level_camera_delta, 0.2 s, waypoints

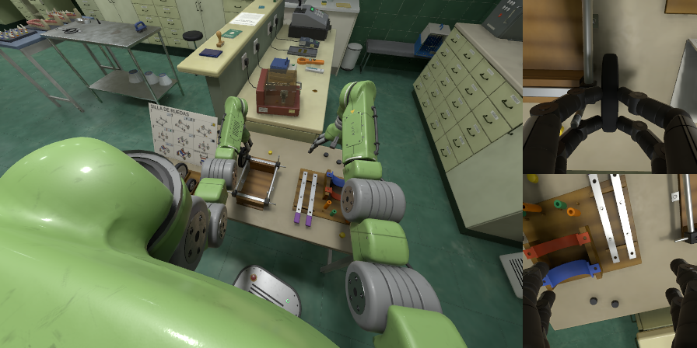R 274 539 462, 0 100 0, -86 0 50, 126, tips 18 -74 147, 18 74 147, -18 74 147, -18 -74 147. L -100 675 607, 0 100 0, -96 0 29, 12, tips 19 13 145, 18 -14 145, -18 -14 145, -18 14 145. Base. Head 30 55. Camera 793, 0 83 56, 100 0 0

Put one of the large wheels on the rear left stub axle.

R500500500500500500500 L509500498500499501488t500471482i500542470m500542471r500458471 B500500500
